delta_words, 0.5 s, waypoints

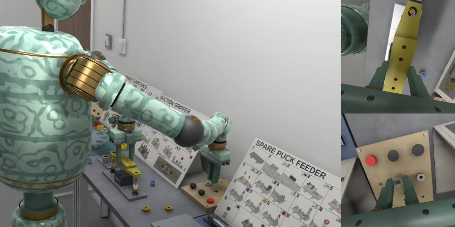R 203 661 1365, 0 100 0, -52 0 85, 20. L -128 631 1419, 0 100 0, 86 0 51, 40. Base. Camera 741, 2 30 96, 100 -7 0

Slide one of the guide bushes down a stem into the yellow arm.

R right 0 tipaway 0 close 8 L left 1 down 23 close 8 B500500500
